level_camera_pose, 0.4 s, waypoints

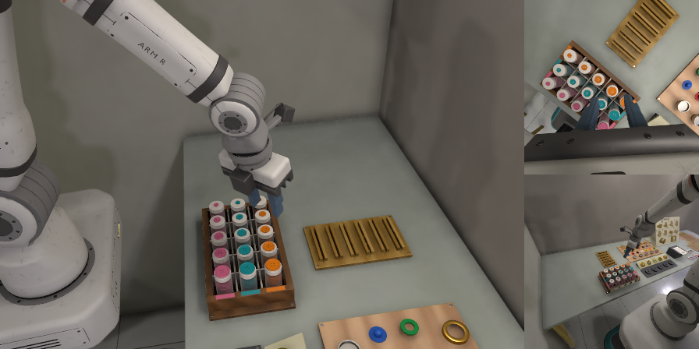R -19 530 595, 13 98 16, 80 -1 -60, 39. Base. Camera 704, -3 61 79, 100 5 0
R495632399513598516580499440039 B500500500

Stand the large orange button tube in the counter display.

done
